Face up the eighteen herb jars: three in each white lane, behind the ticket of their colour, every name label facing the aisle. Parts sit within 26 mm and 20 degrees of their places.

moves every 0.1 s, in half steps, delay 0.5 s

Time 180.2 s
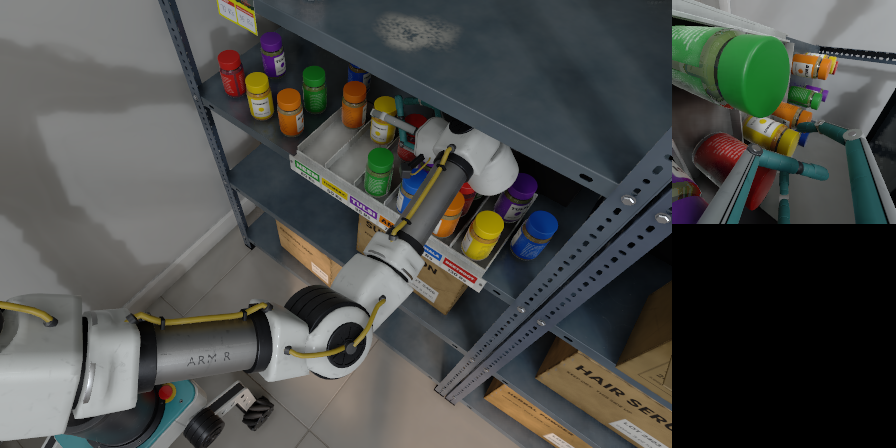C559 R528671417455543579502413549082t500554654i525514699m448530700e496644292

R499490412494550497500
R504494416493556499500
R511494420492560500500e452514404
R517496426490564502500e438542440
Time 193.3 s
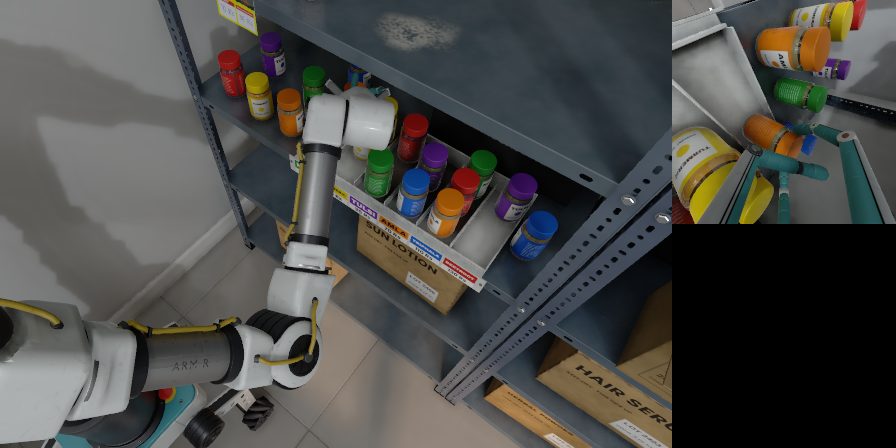C559 R508673436492558581519422559067t500554654i518509700m460523700e480661297

Ri485501496m512496498
Rm513497498
hold
hold
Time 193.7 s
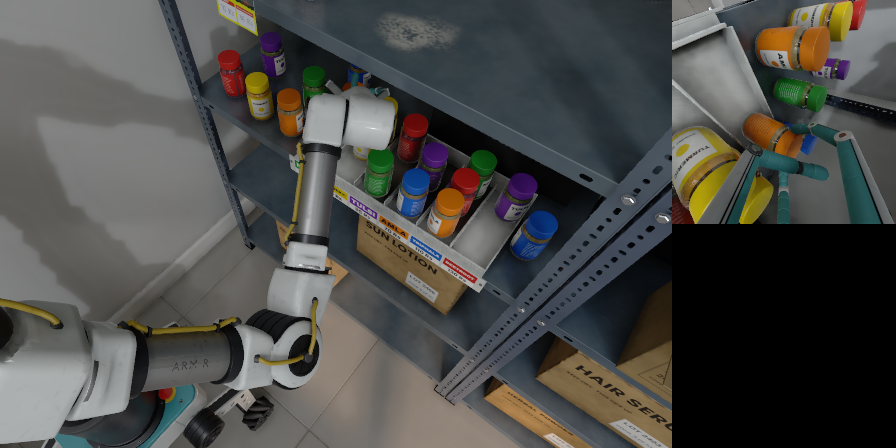C559 R508673436492558581519421559065t500554654i517508701m461521700e480661297

R500488500
R500478500
R497478500
hold
R496492499
hold
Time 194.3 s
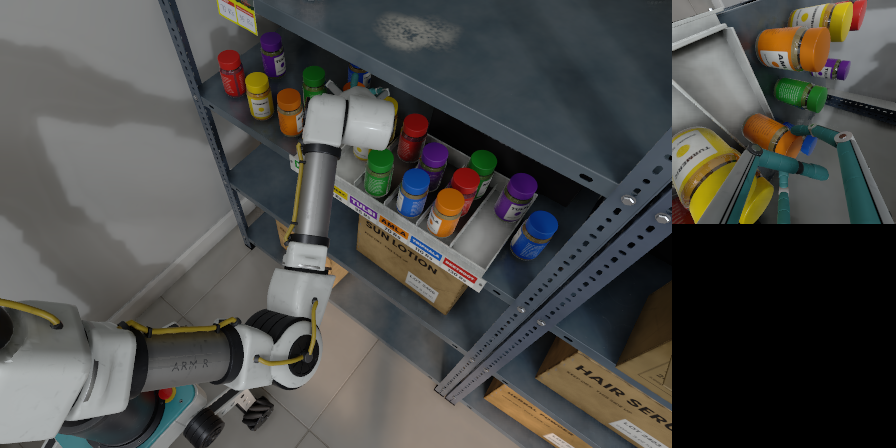C559 R508673436491558581519422559065t500554654i516509700m461522699e480661297

hold
R490490493500508500500
R481486485500516500500
R468480476500528500500
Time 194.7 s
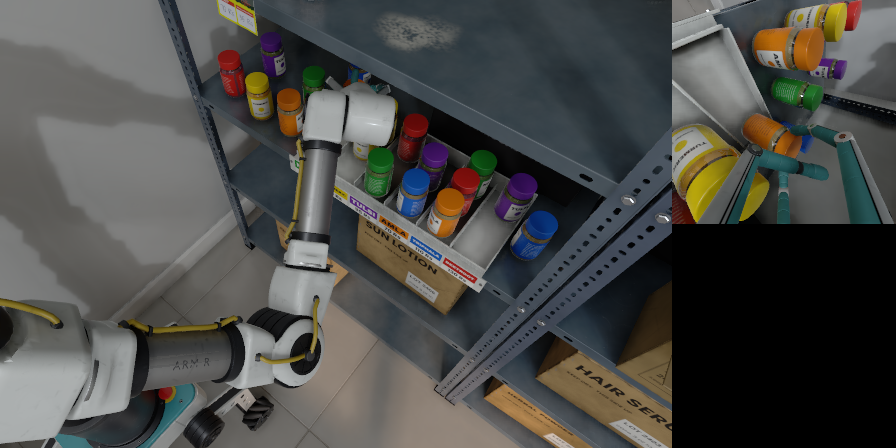C559 R508671436491559581519422559065t500554654i516509700m460522699e481660297

R459476470499536499500
R451474468499546499500
R448472465500552500500
R448472460501558499500
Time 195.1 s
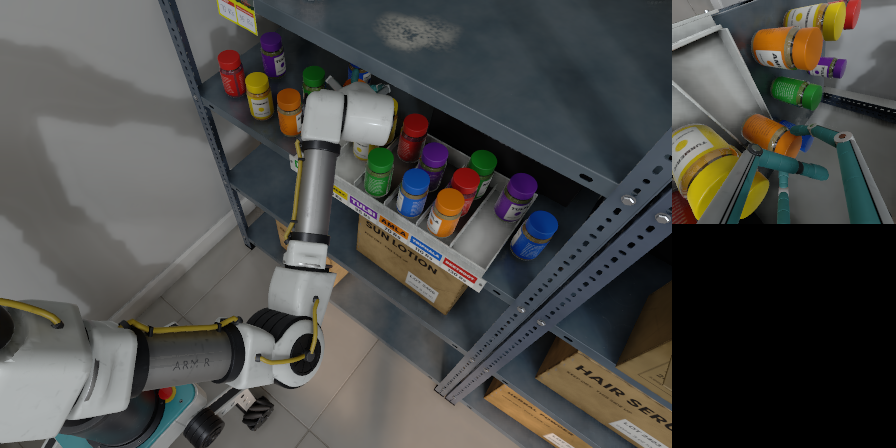C559 R507670435494559581522422558065t500554654i516509700m460522699e480662297

R452474455501562499500
R458476451501568499500
R468478449500572500500
R480480448500574500500
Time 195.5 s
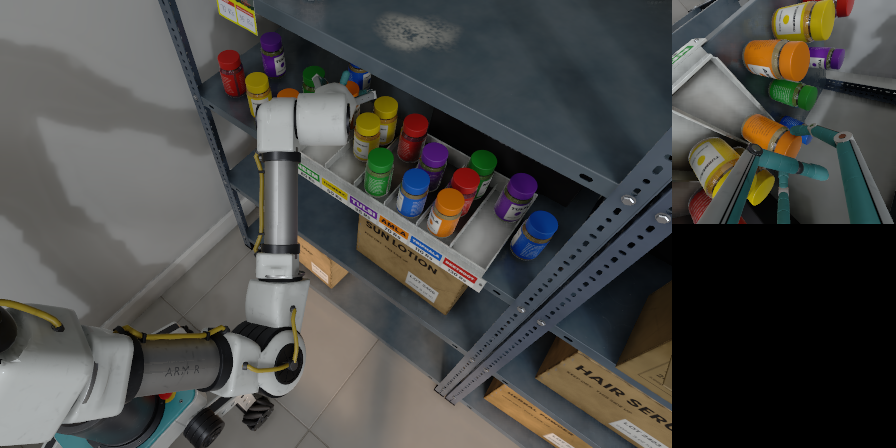C559 R501666429515559579536422552065t500554654i515509700m460522699e471669296

R488484451499574499500
R500492456499574499500
R513496463499572499500
R523502472499570499500
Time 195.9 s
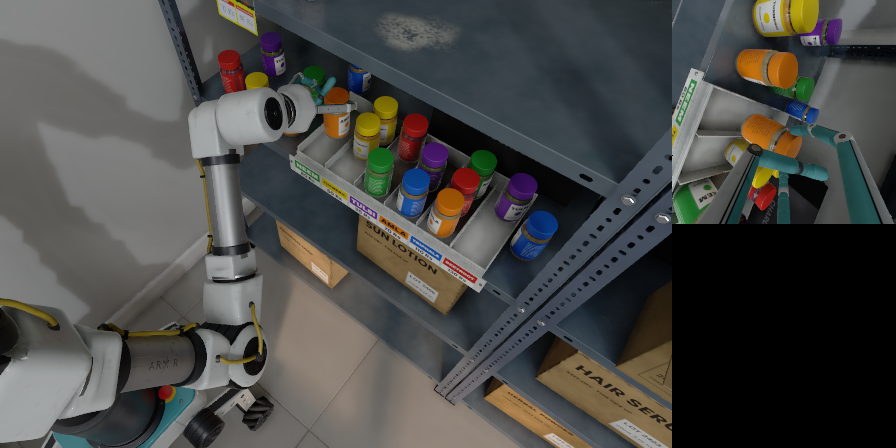C559 R496663420543559568553422534065t500554654i515509700m460522699e455677301

R529510480499566499500e478474565
R527520492499562499500e484470561
R526528502500556497500
R519538512500546497500
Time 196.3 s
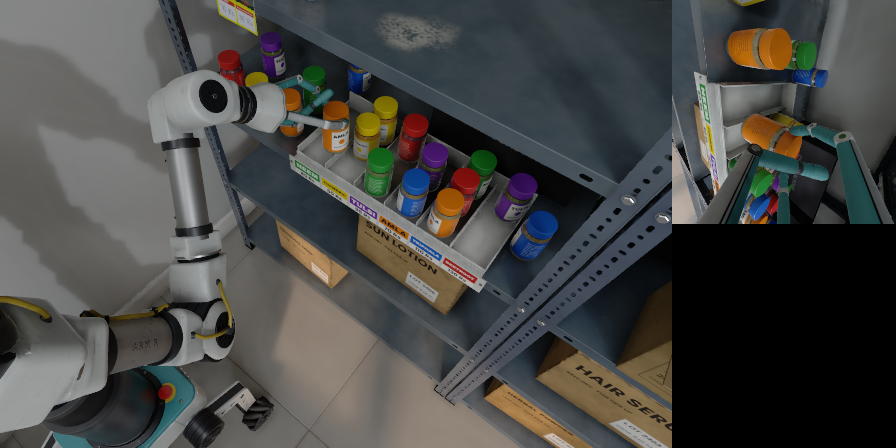C559 R498661411568559543562422508065t500554654i515509700m460522699e443677312

R513544518499538499500
R508540515500526500500
R503532508500516500500
R499516501
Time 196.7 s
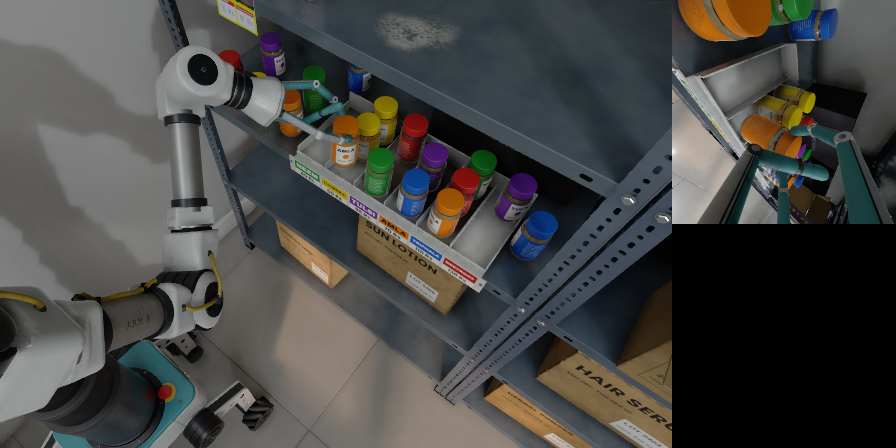C559 R504664407579559514561422485065t500554654i515509700m460522699e439672323

hold
R496500499
hold
hold
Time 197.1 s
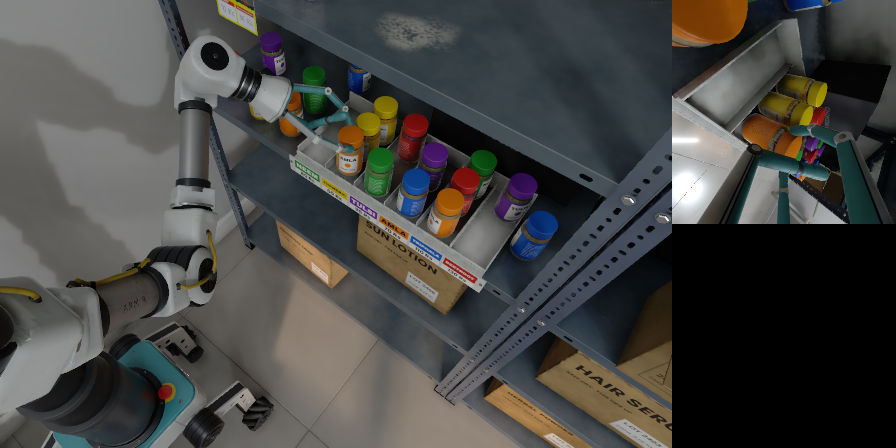C559 R506672408581559499556422474065t500554654i515508700m460522699e436669329

hold
hold
Ri506503500m489506500
Ri505503499
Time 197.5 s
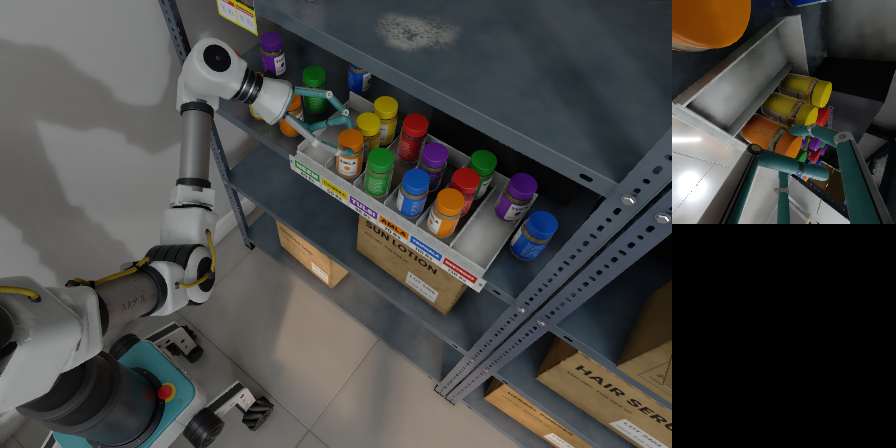C559 R506673408581559498556422473065t500554654i515509700m460522699e436669329

Rm489506500
Ri507503500m491506500
Ri505503500m496503500
Rm499501500
Rm502499500
hold
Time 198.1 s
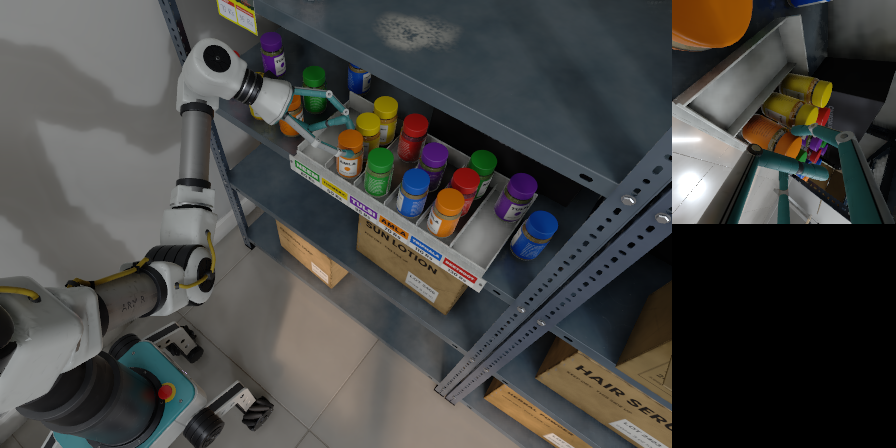C559 R506673408581559498556422474075t500554654i519511699m451527700e436669329

hold
R503484491500498500500
R509470481500496500500
R520464470500494500500
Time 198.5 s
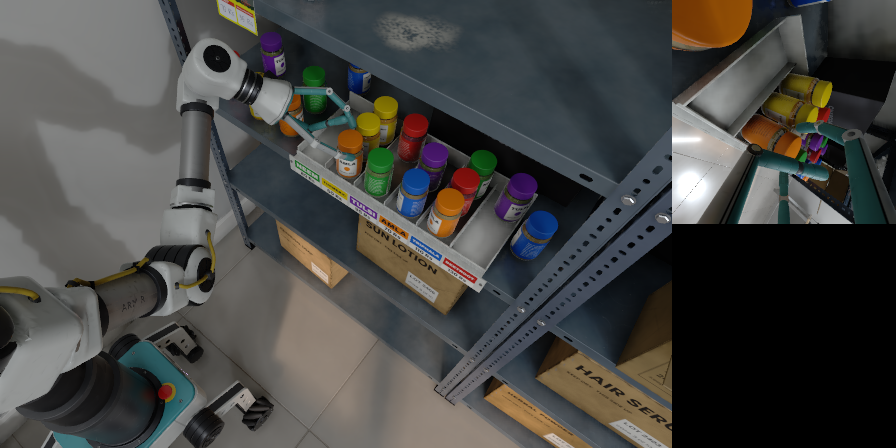C559 R506673408581559498556422474082t500554654i525514699m447530700e436669329

R533470462
R541478456
R544486456500498500500e534510469
R540492460
R533496468
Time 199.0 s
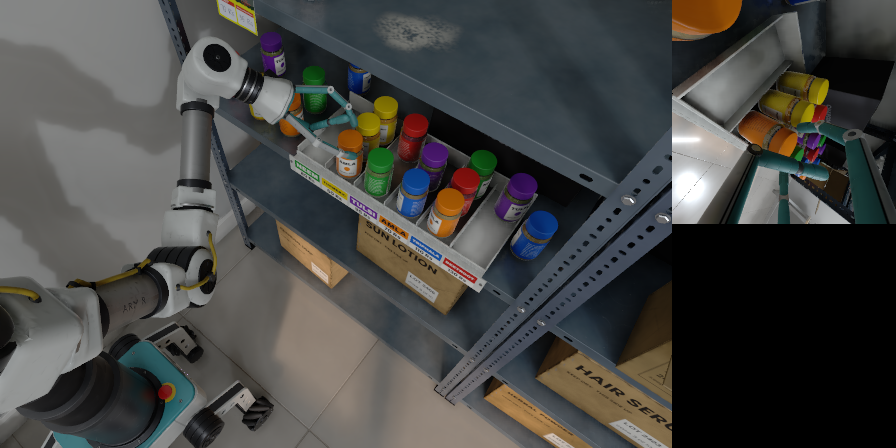C559 R508669406581559500557422475082t500554654i525514699m447530700e437670327

R520496478
hold
hold
hold
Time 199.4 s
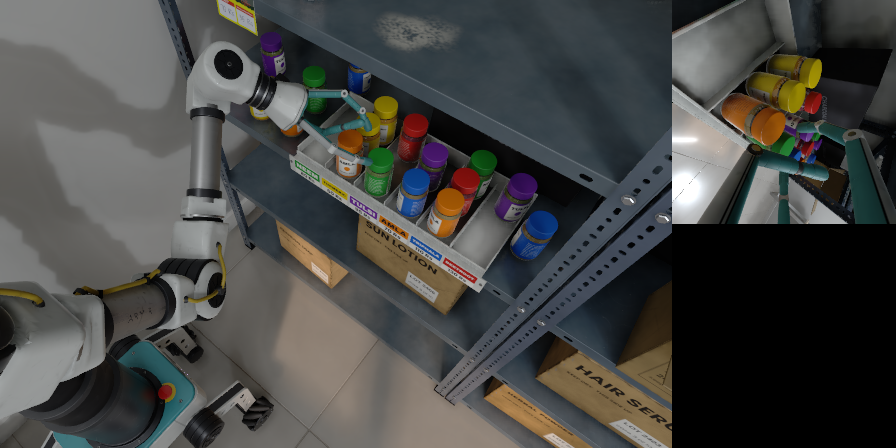C559 R515667398581559502558422475082t500554654i525514699m447530700e442671322

R503516500
R507532501
R510538501
R507528501501500499500
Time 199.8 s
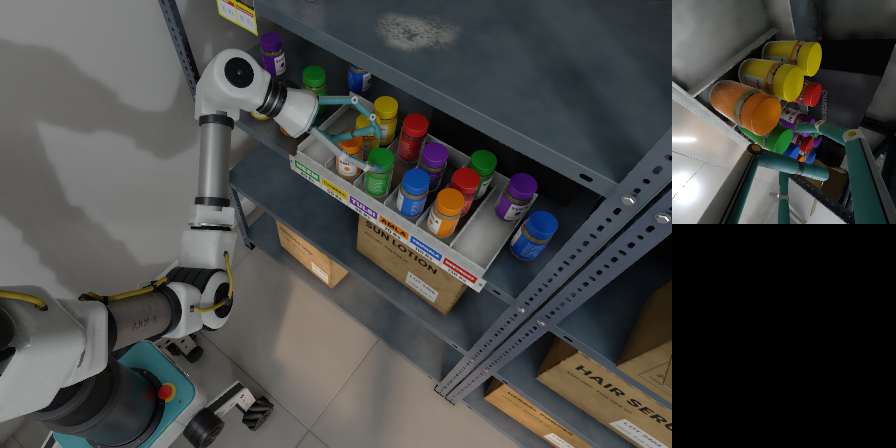C559 R518667396581559502558422476082t500554654i525514699m447530700e444672320

hold
hold
R497498500
hold
hold
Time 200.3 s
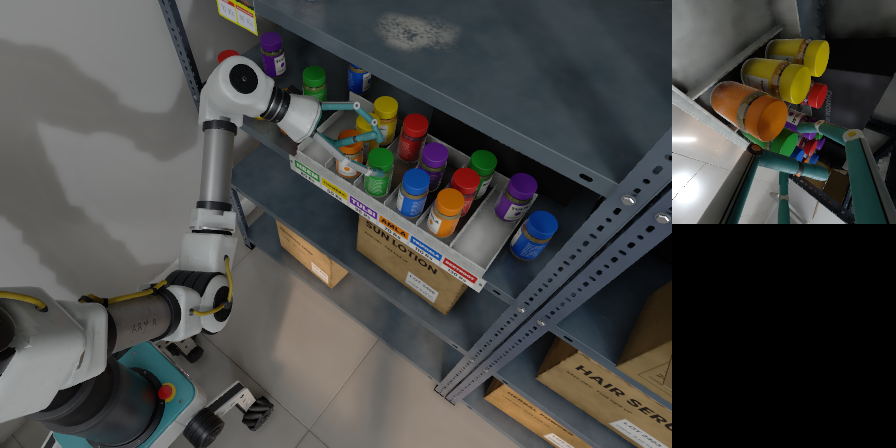C559 R520672396581559501557422476082t500554654i525514699m447530700e444673318

Ri494497501m511494500
hold
Ri494496500m511494500
Ri493496499m510495500
Rm509495500
Ri495497499m510494499
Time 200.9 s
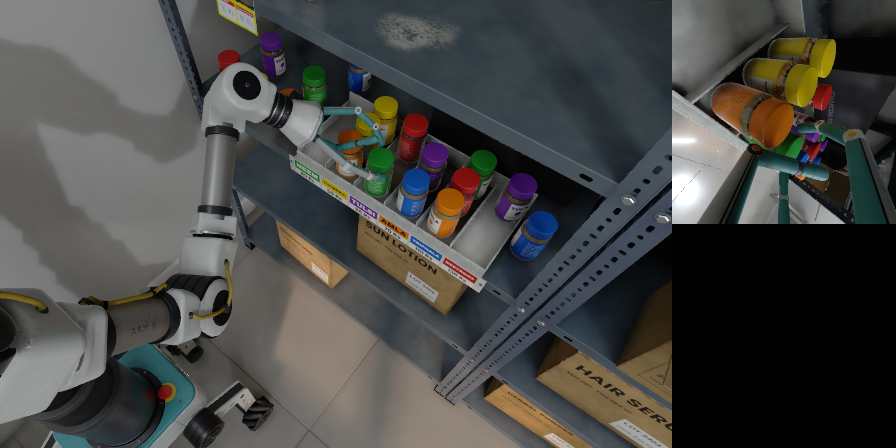C559 R520673396581559502557422475082t500554654i525514699m448530700e443674318

Ri492497499m511494499
Ri491498499m511494499
Ri490500499m511494499
Ri487500497
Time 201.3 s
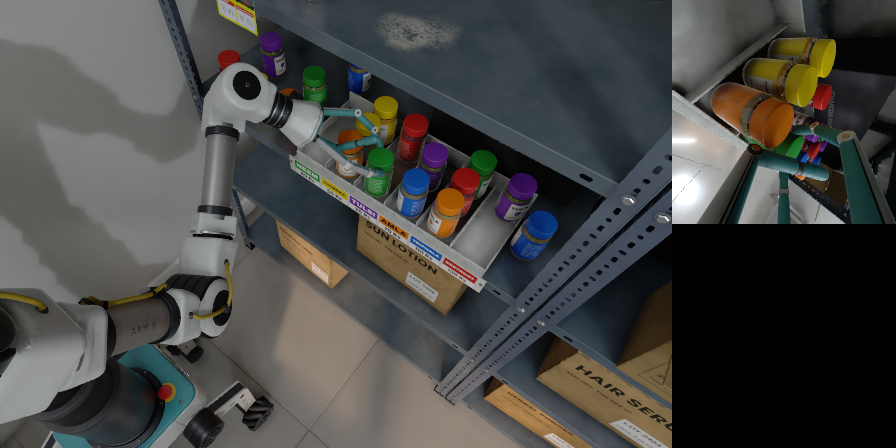C559 R520673396581559502557422475067t500554654i518510700m460523700e443674318

Ri485501496m512496498
hold
hold
R499480499
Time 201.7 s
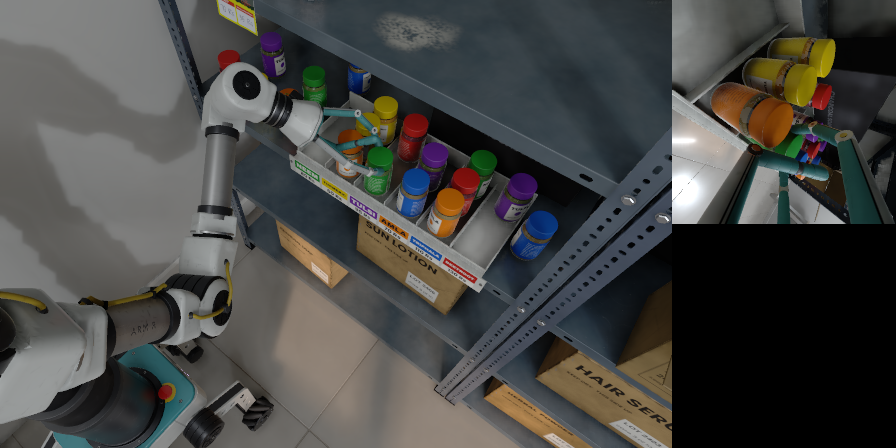C559 R520673396581558502557422475065t500554654i518508701m462521700e443674318

R499464499
R499462499
hold
hold
hold
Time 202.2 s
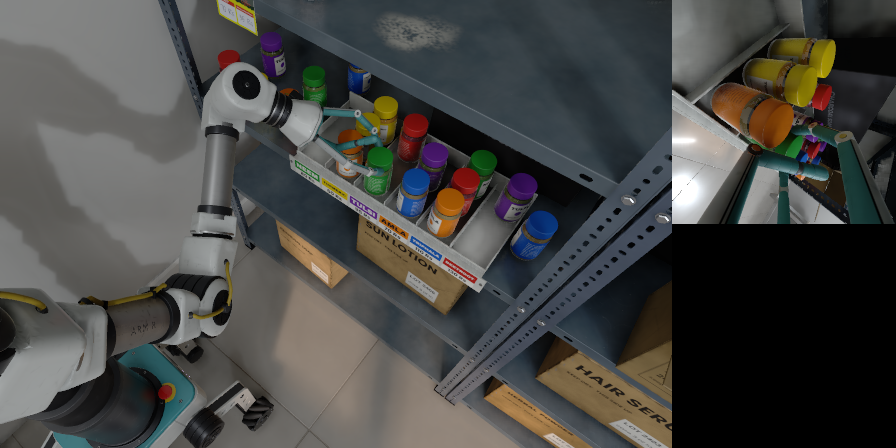C559 R520673396581559502557422475065t500554654i517509700m461521700e443674318

R497496500
R494496497
R488490483499494499500
R477486465500488500500e503520462
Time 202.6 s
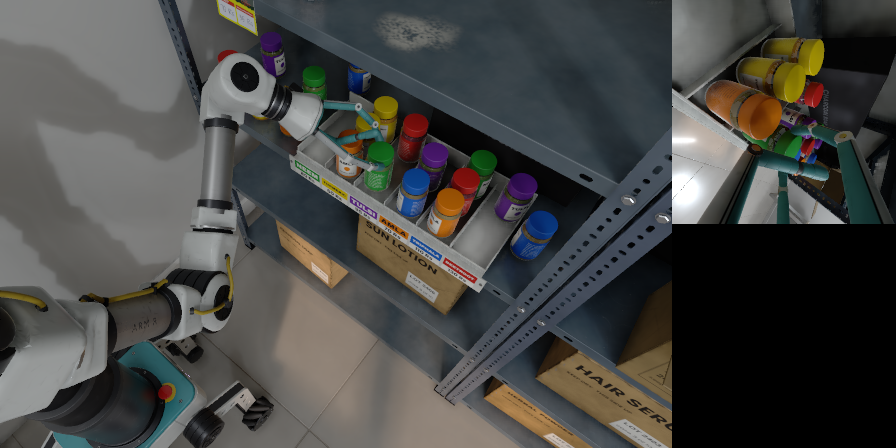C559 R520669396581559502557422475065t500554654i517509700m461521700e444673320

R464484448500480500500e499532439
R454486441500476500500e494536427
R443490444499470499500e488538421
R435492456500466500500e486534421
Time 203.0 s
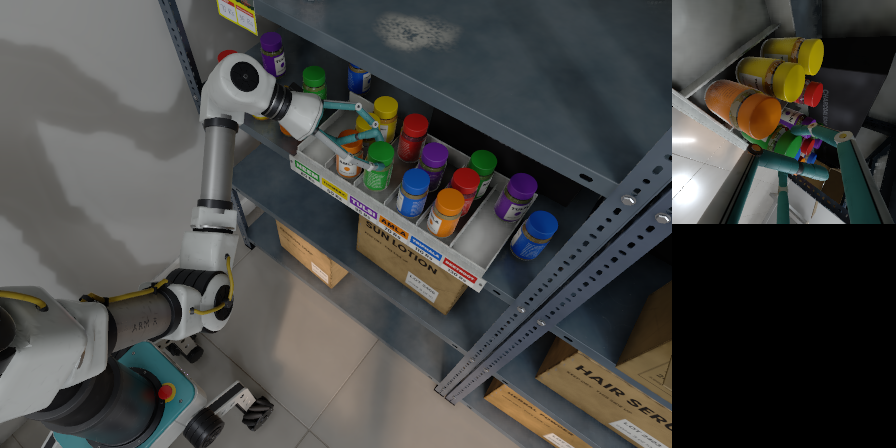C559 R519668395581559502557422476065t500554654i517509700m461521700e444673319

R423494475500460500500e485528428
R416494493500456500500
R410498512499454501500
R412498525499452501500
